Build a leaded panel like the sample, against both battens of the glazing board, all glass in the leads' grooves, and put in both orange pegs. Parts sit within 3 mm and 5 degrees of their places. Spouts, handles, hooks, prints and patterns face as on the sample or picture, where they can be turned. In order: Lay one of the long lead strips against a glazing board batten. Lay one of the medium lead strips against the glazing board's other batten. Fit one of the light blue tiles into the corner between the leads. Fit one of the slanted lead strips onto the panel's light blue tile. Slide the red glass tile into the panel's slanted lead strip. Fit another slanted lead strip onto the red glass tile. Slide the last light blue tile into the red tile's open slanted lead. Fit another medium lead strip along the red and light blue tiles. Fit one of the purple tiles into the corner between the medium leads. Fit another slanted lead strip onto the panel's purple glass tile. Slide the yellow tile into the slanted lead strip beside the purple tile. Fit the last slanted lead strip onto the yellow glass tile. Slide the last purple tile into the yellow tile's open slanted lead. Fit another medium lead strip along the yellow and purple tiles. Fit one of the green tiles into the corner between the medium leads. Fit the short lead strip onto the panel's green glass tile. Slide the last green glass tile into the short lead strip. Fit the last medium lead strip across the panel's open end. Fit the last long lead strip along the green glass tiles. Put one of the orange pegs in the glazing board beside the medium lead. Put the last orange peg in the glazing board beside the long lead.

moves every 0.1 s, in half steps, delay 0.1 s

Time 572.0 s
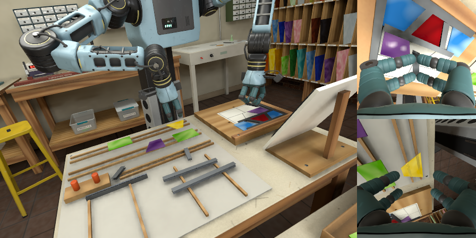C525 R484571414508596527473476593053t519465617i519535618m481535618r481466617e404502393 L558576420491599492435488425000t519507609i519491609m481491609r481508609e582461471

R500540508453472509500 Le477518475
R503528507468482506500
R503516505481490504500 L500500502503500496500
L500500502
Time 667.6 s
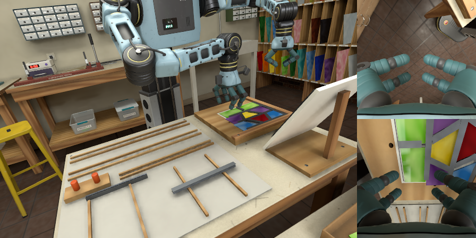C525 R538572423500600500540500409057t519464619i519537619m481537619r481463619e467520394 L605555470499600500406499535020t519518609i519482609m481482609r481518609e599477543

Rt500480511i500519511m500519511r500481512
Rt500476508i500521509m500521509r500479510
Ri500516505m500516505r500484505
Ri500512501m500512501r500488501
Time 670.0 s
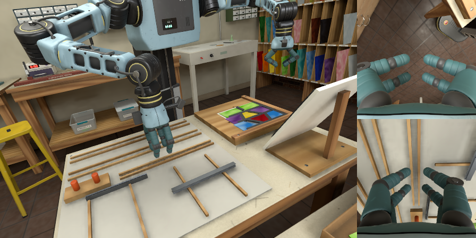C525 R473574362500600501541500409021t519483631i519519631m481519631r481481631e407496389 L605555470499600500406500535020t519518609i519482609m481482609r481518609e599477543

R395512403
R419508426
R443506448
R467502471t500499500
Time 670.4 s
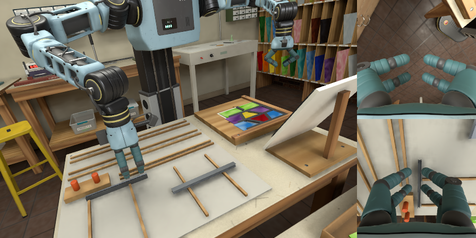C525 R459576348500600501540501409017t519484631i519517631m481517631r481483631e402492391 L605555470500600500406500535020t519518609i519482609m481482609r481518609e599477543

hold
hold
hold
hold
R500500502
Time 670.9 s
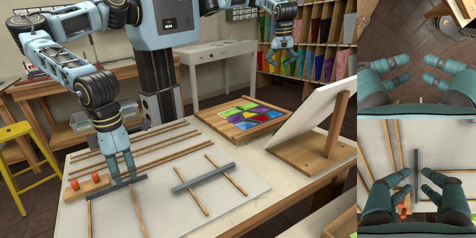C525 R454576345500600500540500409018t519483631i519517631m481517631r481483631e401492391 L605555470500600500406500535020t519518609i519482609m481482609r481518609e599477543

hold
R500504502
R497512504
R497520504
R497526504
R500526502
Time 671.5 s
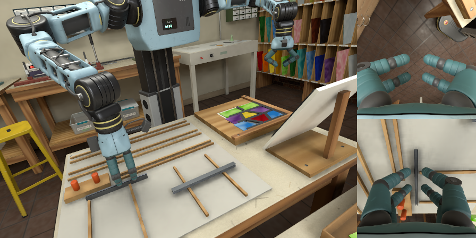C525 R454577345500600500540500409018t519483631i519517631m481517631r481483631e402492391 L605555470500600500406500535020t519518609i519482609m481482609r481518609e599477543

R500524502
R500518502
hold
hold
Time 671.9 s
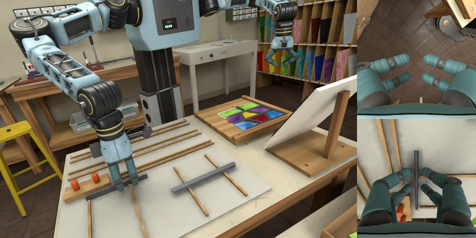C525 R454582345500600500540500409018t519483631i519517631m481517631r481483631e403494391 L605555470500600500406500535020t519518609i519482609m481482609r481518609e599477543

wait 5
R502498502
hold
hold
hold
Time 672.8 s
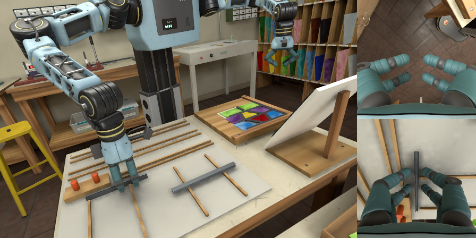C525 R454583345500600500540500409018t519483631i519517631m481517631r481483631e403494391 L605555470500600500406500535020t519518609i519482609m481482609r481518609e599477543

hold
Rt500505500i500495500m500495500r500506500
hold
Rt500505500i500495500m500494500r500506500
Rt500505500i500495500m500494500r500506500
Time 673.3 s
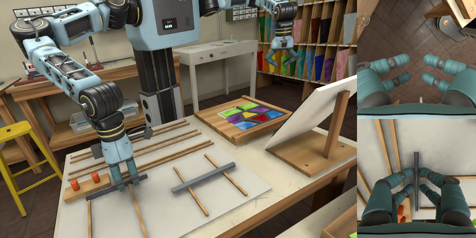C525 R455582345500600500540500409010t519487631i519513631m481513631r481487631e403494391 L605555470500600500406500535020t519518609i519482609m481482609r481518609e599477543

Rt500505500i500495500m500494500r500506500
Rt500505500i500495500m500494500r500503500
Rt500503499i500495498m500494498r500506498
Rt500508496i500487494m500486493r500514493
Rt500513492i500479488m500478487r500522487
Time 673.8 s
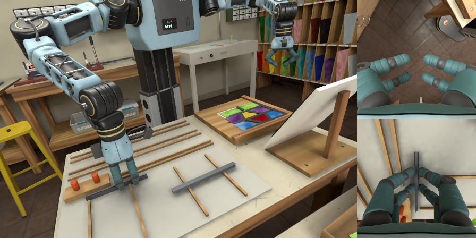C525 R455582345500600500541500409004t519490632i519510632m481510632r481490632e403494391 L605555470500600500406500535020t519518609i519482609m481482609r481518609e599477543

Rt500514492i500478487m500477486r500523486
Rm500478487r500523487
Ri500479489r500522488
hold
Rt500513494
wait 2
R500486502
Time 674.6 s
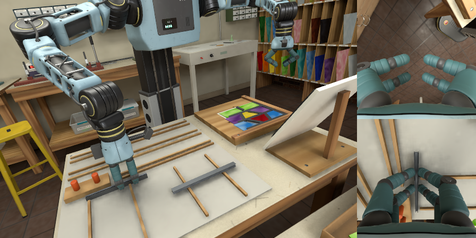C525 R455583345500600500540500409002t519491630i519509631m481509631r481491631e403494391 L605555470500600500406500535020t519518609i519482609m481482609r481518609e599477543

R499474504498502500500
R507458506496502499500
R519452508491500496500
R554462515474500489500
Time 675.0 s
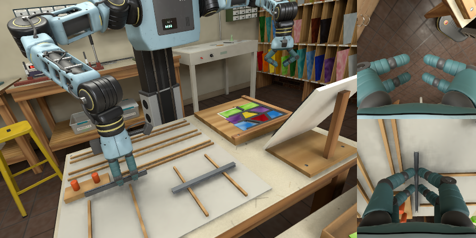C525 R455579345500600499540499408002t519491630i519509631m481509631r481491631e402493391 L605555470500600500406500535020t519518609i519482609m481482609r481518609e599477543

R591480525457498481500
R622494533444498474500
R643502539435498468500e522534492
R650504543431498466500
